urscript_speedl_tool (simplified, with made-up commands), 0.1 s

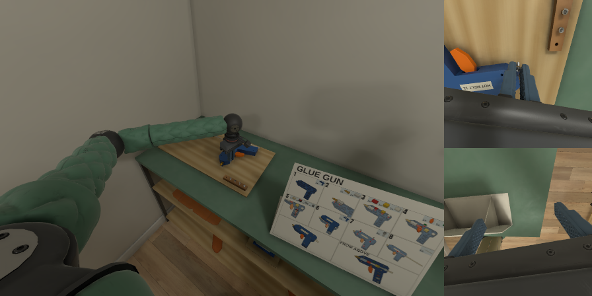R 723 312 274, 0 100 0, 94 0 -34, 110. L 43 593 615, 0 100 -1, -75 -1 -66, 8. Base. Head 20 40. Camera 1480, 0 65 76, 100 0 0

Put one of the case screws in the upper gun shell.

right: speedl(in_tool([0.000, 0.000, 0.000, 0.00, 0.00, 0.00]), a=5)
right: rq_move(0)
left: speedl(in_tool([-0.109, -0.220, -0.003, 0.04, -0.04, -0.43]), a=5)
left: rq_move(243)
set_base([0.000, 0.000, 0.00])
set_head([0.00, 0.00])
